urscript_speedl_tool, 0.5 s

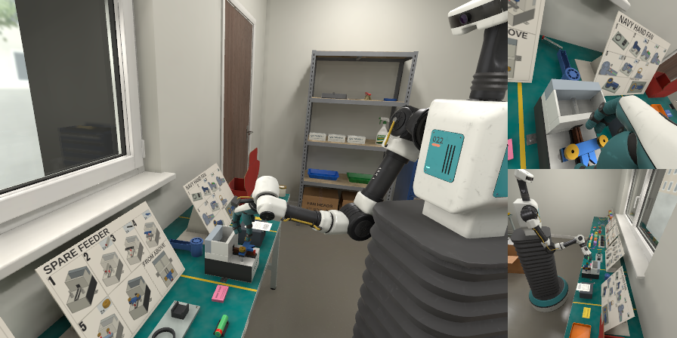R -19 493 889, 0 100 -1, -56 1 83, 49, tips 15 14 124, 24 76 125, 6 80 125, -10 40 66, -22 39 59. Base. Camera 1424, 1 27 96, 100 -4 0

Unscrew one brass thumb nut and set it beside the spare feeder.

speedl(in_tool([-0.001, 0.002, 0.050, -0.01, 0.01, 1.70]), a=5)
rq_move(181)
set_thumb([0.002, 0.021, -0.004])
set_index([0.000, -0.010, -0.002])
set_middle([0.000, -0.016, -0.004])
set_ring([0.000, 0.000, -0.002])
set_little([0.002, 0.002, -0.002])
set_base([0.000, 0.000, 0.000])
